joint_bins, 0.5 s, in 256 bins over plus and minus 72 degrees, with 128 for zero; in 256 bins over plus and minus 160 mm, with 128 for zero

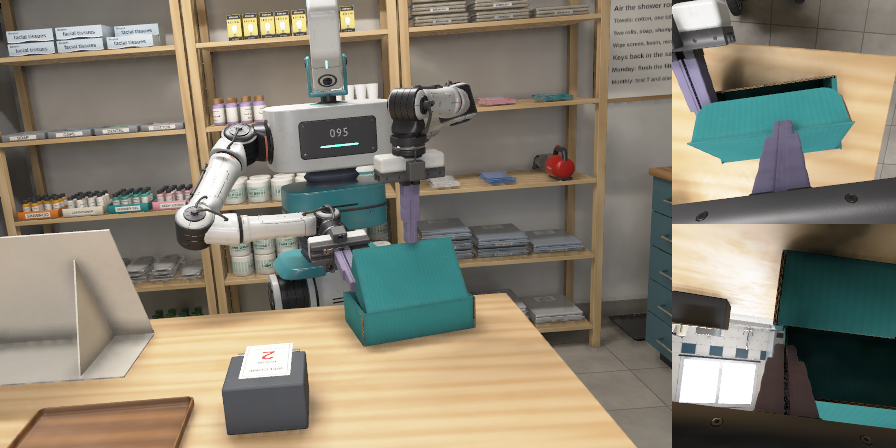R joints 57 31 -92 119 -18 -92 94, 548 -96 98, 96 -5 -28, 6 100 2, 2. L joints 104 0 -99 47 110 -96 45, 554 22 180, -7 0 -100, 2 100 0, 0. Torso joints 400. Base. Camera 1659 -410 497, -94 24 -23, 26 96 -7

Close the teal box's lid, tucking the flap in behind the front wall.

128 128 128 128 128 128 128 28 128 128 128 128 128 128 128 8 128 128 128 128
